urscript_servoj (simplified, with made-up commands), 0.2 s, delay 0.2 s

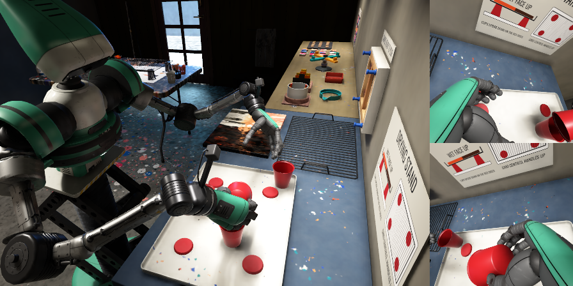R joints 55 40 -30 93 76 -71 65, 594 -118 1000, -12 83 -54, 92 -11 -38, 48, tips 15 16 125, 21 78 125, 4 79 126, -12 73 122, -28 75 109. L joints 51 25 -14 86 66 -82 53, 612 123 1000, -16 -84 -53, -93 -5 35, 89, tips 15 5 124, 21 -98 126, 4 -99 125, -12 -98 122, -28 -99 105. Torso joints 229. Base. Camera 723 -619 1480, -29 80 -52, 95 31 -5
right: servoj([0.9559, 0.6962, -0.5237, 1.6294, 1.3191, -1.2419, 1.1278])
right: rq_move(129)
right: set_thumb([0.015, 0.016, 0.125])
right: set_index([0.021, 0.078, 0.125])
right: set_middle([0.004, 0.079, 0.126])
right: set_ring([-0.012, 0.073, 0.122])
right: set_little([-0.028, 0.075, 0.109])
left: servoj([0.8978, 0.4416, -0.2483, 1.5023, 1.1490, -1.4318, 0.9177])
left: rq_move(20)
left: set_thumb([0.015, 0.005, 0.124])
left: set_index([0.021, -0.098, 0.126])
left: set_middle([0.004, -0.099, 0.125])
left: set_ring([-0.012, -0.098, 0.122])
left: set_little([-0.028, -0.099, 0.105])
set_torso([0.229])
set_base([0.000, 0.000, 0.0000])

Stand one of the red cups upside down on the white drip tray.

right: servoj([1.1581, 0.6599, -0.6284, 1.4297, 1.2109, -1.3467, 0.8795])
right: rq_move(168)
right: set_thumb([0.015, 0.022, 0.123])
right: set_index([0.021, 0.075, 0.125])
right: set_middle([0.004, 0.075, 0.125])
left: servoj([1.1463, 0.4296, -0.3779, 1.2071, 1.0592, -1.4482, 0.6203])
left: set_thumb([0.015, 0.005, 0.125])
set_base([0.000, 0.000, -0.0001])
